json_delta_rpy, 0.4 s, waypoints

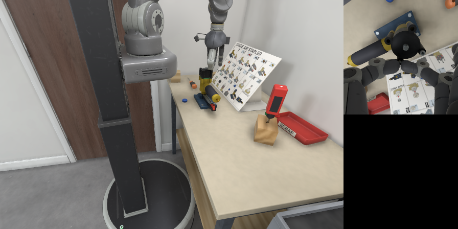R 401 96 1015, -2 0 -100, 60 80 -1, 1, tips 0 -14 158, 30 99 175, 0 10 160, -30 103 173. Base. Camera -32 -681 1295, 22 81 -54, 96 -28 -1

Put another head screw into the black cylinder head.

{"arm": {"position": {"x": -0.1, "y": -0.1, "z": 0.2}, "grip": 0.07, "thumb": {"thumb_x": 0.0, "thumb_y": -4.2, "thumb_z": -0.1}, "index": {"index_x": 0.0, "index_y": 7.0, "index_z": -4.0}, "middle": {"middle_x": 0.0, "middle_y": 6.6, "middle_z": 0.0}, "ring": {"ring_x": 0.0, "ring_y": 5.6, "ring_z": -3.8}}}
